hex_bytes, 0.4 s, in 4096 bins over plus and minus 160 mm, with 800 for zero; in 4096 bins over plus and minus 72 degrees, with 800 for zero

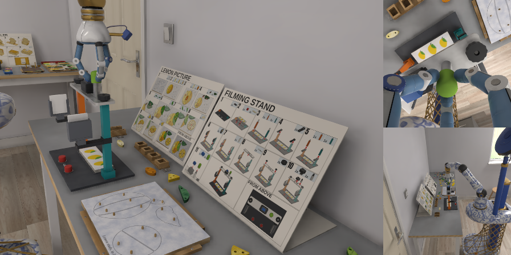R -263 173 901, 0 100 -1, -45 -1 -89, 24, tips 0 -20 145, 17 10 145, -18 10 146. Base. Camera 476, 1 33 94, 100 -4 0

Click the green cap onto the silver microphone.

7FE801747800800800CA88007D78048238118047EC80D804800800800
